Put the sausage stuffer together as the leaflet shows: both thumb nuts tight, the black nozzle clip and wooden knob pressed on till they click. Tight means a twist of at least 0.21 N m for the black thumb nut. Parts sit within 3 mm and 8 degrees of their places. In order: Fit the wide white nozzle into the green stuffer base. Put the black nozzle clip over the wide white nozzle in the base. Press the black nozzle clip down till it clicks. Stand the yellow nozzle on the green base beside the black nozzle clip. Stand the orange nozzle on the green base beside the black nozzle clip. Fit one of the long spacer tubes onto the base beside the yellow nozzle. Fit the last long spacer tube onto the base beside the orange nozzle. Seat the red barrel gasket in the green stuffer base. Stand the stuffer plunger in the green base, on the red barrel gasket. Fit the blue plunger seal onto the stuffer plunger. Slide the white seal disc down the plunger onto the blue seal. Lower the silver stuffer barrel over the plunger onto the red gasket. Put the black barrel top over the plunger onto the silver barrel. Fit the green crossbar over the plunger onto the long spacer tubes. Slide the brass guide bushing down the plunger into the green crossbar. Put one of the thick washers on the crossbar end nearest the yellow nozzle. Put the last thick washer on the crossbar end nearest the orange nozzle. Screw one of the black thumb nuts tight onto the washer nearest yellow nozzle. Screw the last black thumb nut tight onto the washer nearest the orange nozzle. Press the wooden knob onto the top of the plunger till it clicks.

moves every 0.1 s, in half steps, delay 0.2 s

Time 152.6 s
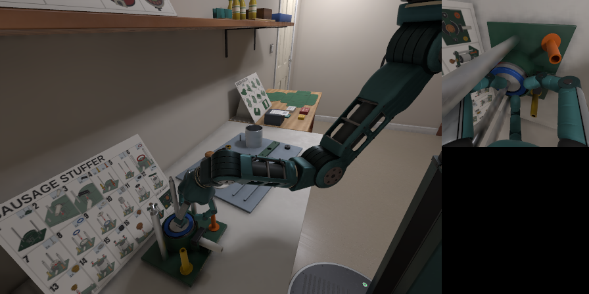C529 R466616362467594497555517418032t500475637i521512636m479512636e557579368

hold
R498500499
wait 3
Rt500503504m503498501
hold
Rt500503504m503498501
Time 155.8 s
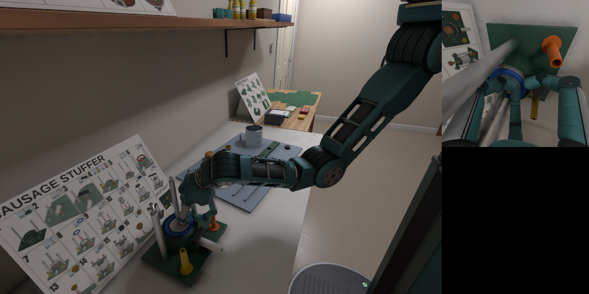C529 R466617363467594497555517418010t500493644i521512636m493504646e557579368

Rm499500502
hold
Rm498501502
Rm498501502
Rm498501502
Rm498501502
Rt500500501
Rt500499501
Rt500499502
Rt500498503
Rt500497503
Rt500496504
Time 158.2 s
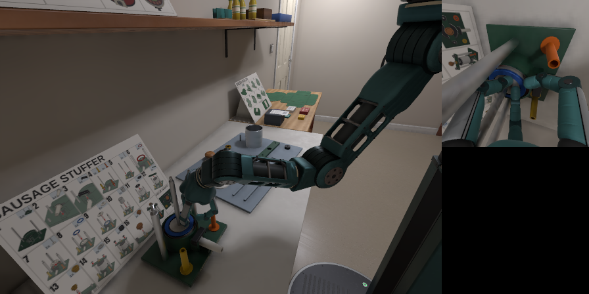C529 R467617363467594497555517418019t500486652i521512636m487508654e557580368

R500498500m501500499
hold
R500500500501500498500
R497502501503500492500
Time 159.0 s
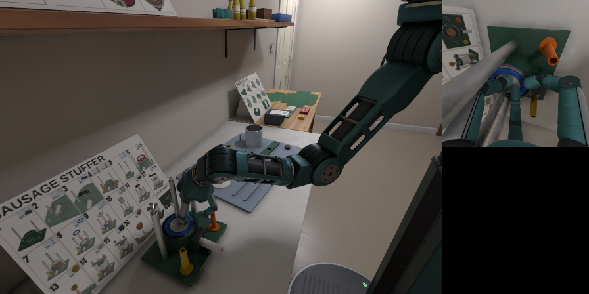C529 R466616364474597499556514419019t500486652i521512636m488507653e553577367

R501506503
hold
R500500500
R498492499
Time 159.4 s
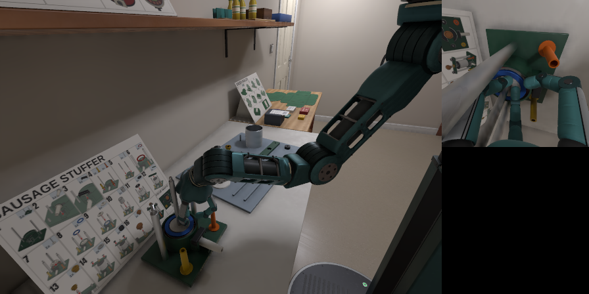C529 R466617364476597500557514419019t500486652i521512636m488507653e553576367

R498484499
R499486497
hold
R500498500
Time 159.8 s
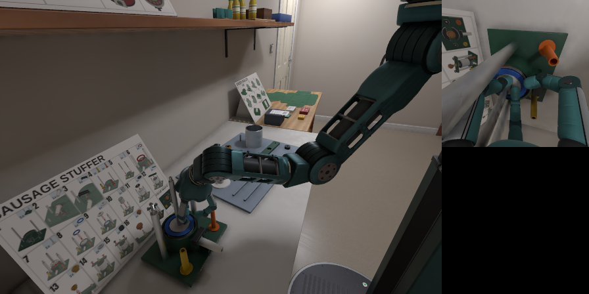C529 R466615364476597500557514419018t500486652i521512636m488507653e552576367

hold
R501498498t500488500i498499500m487507499
R509484486t500478492i496498500m481511488
R519470474t500483487i496498500m486508484
R527456465t500492485i496498500
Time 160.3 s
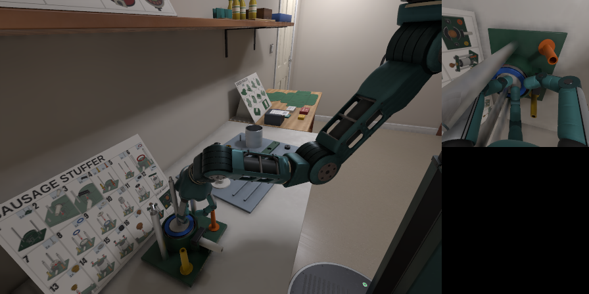C529 R466615363476597500557514419025t500480652i520512636m483510652e553576367

R532452464500502500500t500503491m502499493
R544460483502508501500t500505496m507496498
R555476511501516503500t500505499m511494500
R564494545500522504500t500507499m504497500
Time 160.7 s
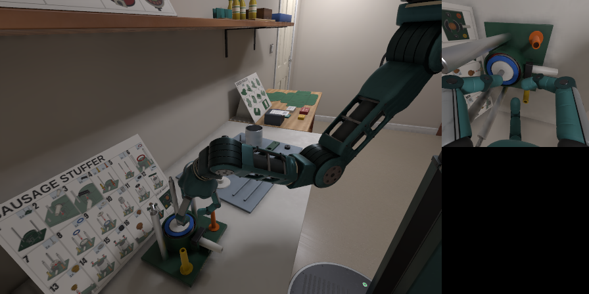C529 R472605357475597500556515418035t500470638i516509636m474515637e555577363

R568508569501526506500t500507500m505497500
R565518585503528507500
R557520590503530507500t500504500
R549522595501532506500t500500499i498499499m502499499
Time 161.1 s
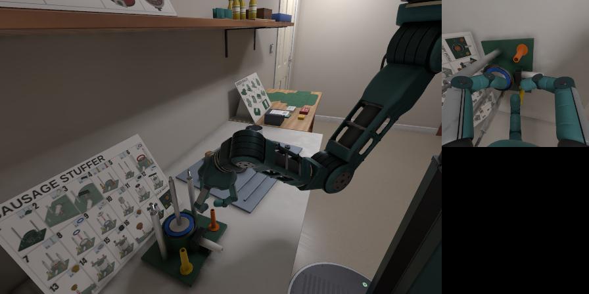C529 R485605367471596505541517410024t500478637i516509636m482510637e565585368

R541522597501534506500t500503497i494497496m506497496
R531522602503532507500t500500499i499499499m501499499
R521520603505532508500t500503499i497498498m504498498
R508518604504534509500t500501502i503502502m497502502
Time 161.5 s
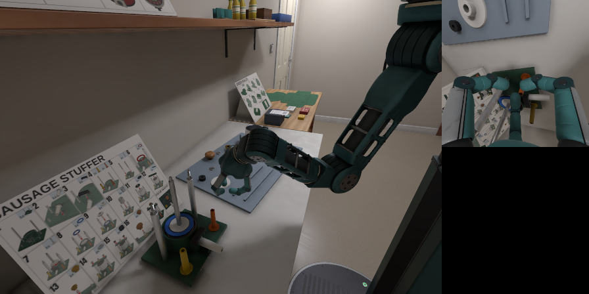C529 R495609387469594513519519404017t500480635i513508634m486508635e574590376

R498518605502534508500
R486518605503532507500i503502502
R478518599503530507500
R471520588503526507500
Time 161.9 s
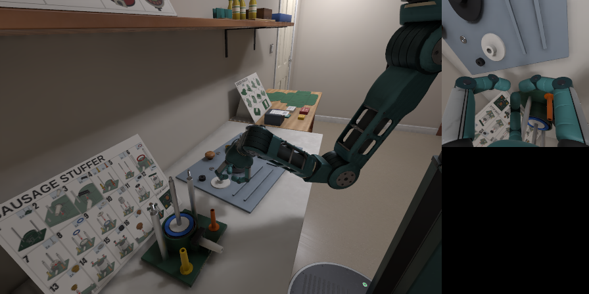C529 R496613409467592522495521402019t500482636i515509636m485509636e574590382

R473524570503522507500
R481524542501516506500
R492524516501508503500
R499520502
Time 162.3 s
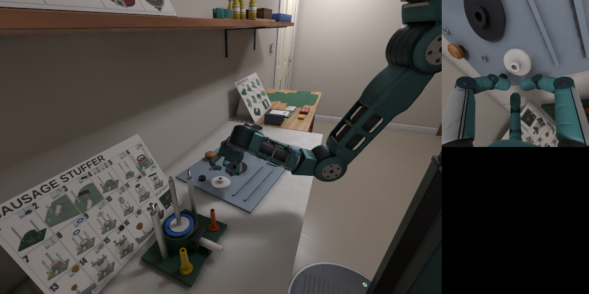C529 R491618426468590529476522405020t500482637i516509636m484509636e568588386

R501514498
hold
R500502500
hold
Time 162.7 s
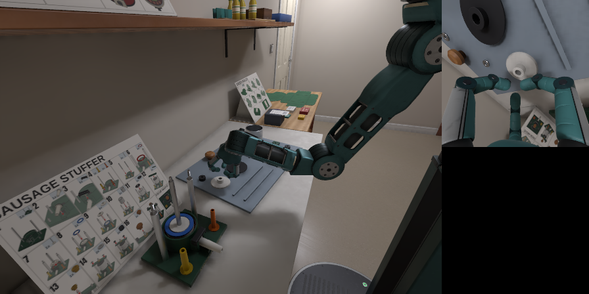C529 R490621427468590530474522406020t500482637i516509636m484509636e568588386

hold
Rt500495508m508495502
Rm499501505
Rm497502505
Rt500498502m492504506
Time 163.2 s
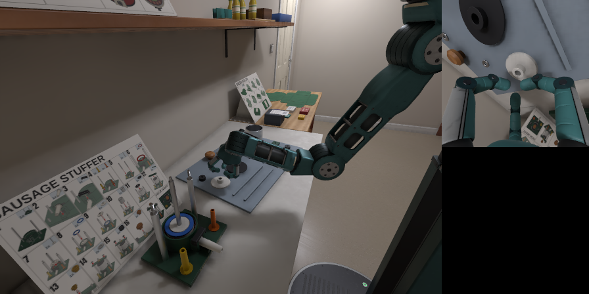C529 R490621427468590530474522406020t500479641i516509636m487508638e568588386

Rt500499501m494504505
Rt500499501m495503505
Rm496503505
Rm496502504
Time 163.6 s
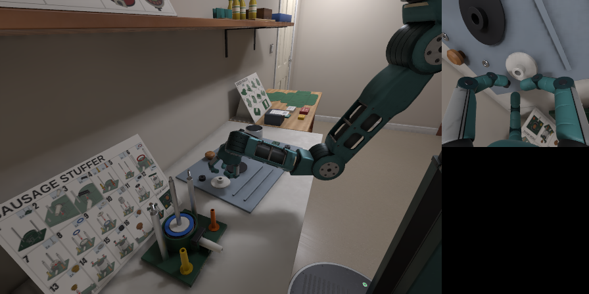C529 R490621427468590530474522406027t500476645i516509636m480512645e568588386

Rm495503504
Rm495503504
hold
hold
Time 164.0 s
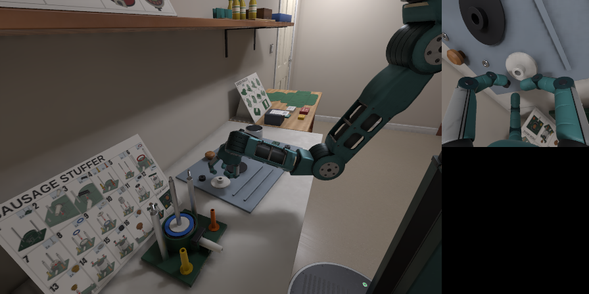C529 R490621427468590530474522406032t500476646i516509636m474515651e568588386

hold
Rt500498501
Rt500496503
Rt500495505
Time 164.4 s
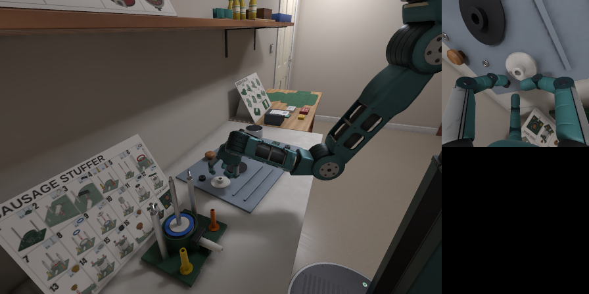C529 R490621427468590530474522406036t500472649i516509636m471517652e568588386

Rt500494505
R502508501t500495504
R502522501
R503536502500502500500
R502540501
R500538500
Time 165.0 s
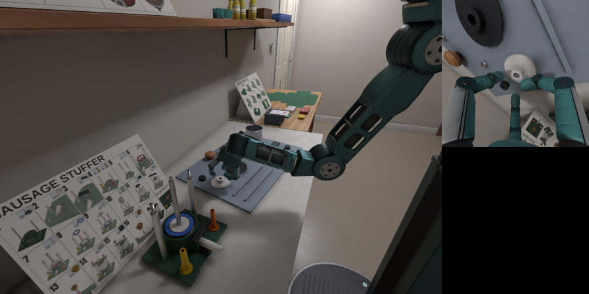C529 R491625427468590530474522406039t500467652i516509636m471517652e569588386

R500528500
R500518500
R500512500
R501508498
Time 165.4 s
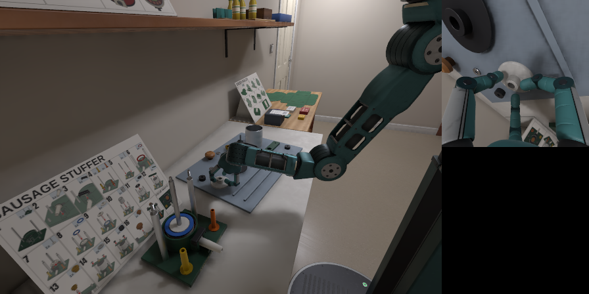C529 R490631427468590530474522406039t500467653i516509636m471517652e570589386

hold
R500500500
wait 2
Rt500511500m508495502
hold
Rm508495502
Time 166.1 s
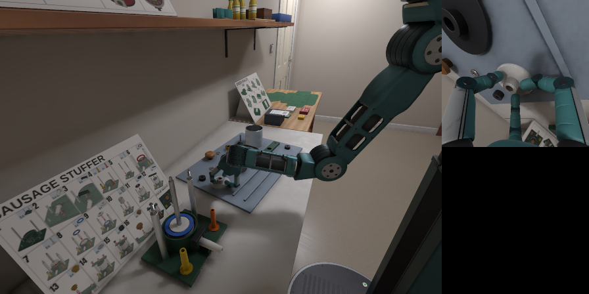C529 R491632427468590530474522406039t500467653i516509636m471517652e570589386

Rm509495501
Rt500502500m509495501
Rt500503499
Rt500505498m510494499
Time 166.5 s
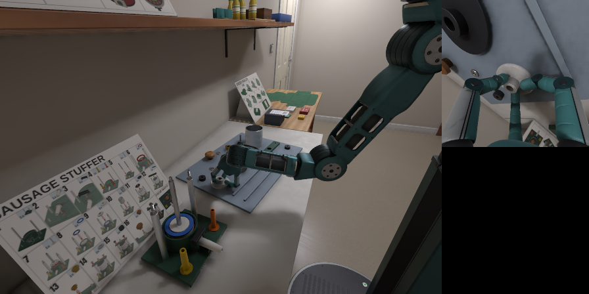C529 R490632427468590530474522406027t500477653i516509636m479512656e570589386

Rt500508497m512493497
Rt500509497
R502504501501500498500t500511496
hold
hold
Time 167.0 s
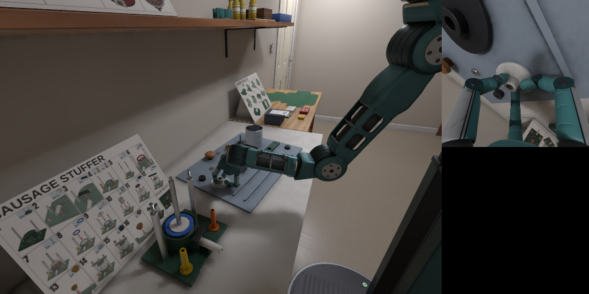C529 R490632427467590530474522406025t500477653i516509636m481511658e570589386

R500482500
R497458498501498498500
R481432488500492500500
R467420474500484500500
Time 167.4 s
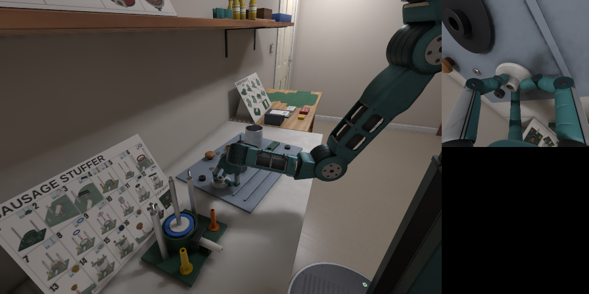C529 R490628427468590530474522406025t500478653i516509636m480511658e570588386

R455414462500480500500
R449416456500478500500
R448420451500476500500
R448420448500476500500
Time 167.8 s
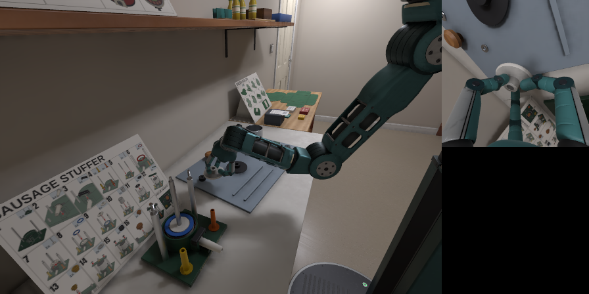C529 R482611420464590525487522403025t500479653i516509636m480511659e563585385

R450422445500476500500
R452422441500476500500
R455426436500474500500
R457426433499472502500
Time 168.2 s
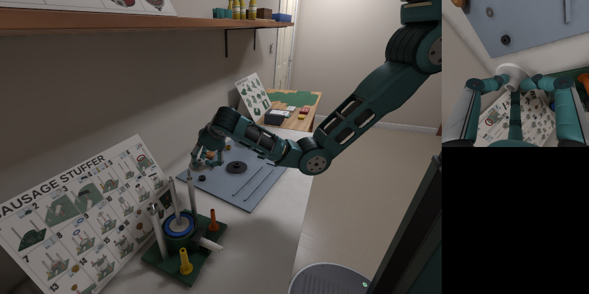C529 R471595408461590519504522403025t500479653i516509636m480511659e553578381

R462430429499472502500
R467432425500472500500
R473438419500472500500
R479442413500472500500
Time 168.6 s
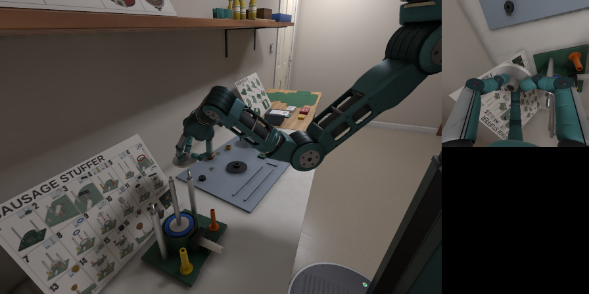C529 R463580393457590511523522405025t500479653i516509636m480511659e545571376

R487450407499472502500
R495460402499472502500
R505476409498474499500
R511492422498478499500
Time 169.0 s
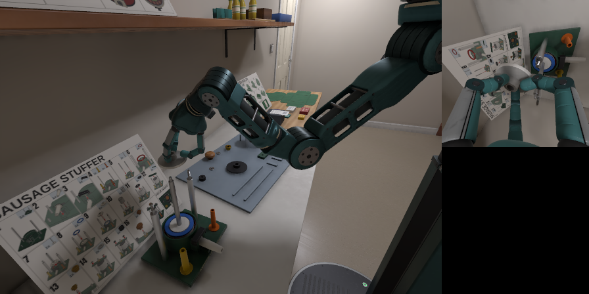C529 R460570374456590502541522412025t500479653i516509636m480511659e542565368

R511506448500482500500
R508516472500488500500
R504516490
R500514500499498502500
